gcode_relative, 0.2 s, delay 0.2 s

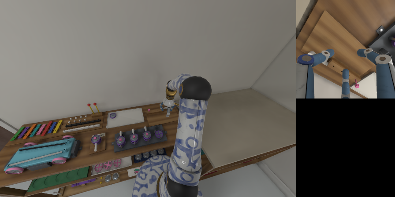R 510 -137 872, -1 2 -100, -22 98 2, 62, tips 0 -39 147, 34 20 147, -34 20 147. Base. Camera 22 132 1486, 73 -17 -66, -22 -98 0

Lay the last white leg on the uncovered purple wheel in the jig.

G91 G1 X34.8 Y-26.6 Z-5.5 A0.1 B-0.2 C4.2 S62.0
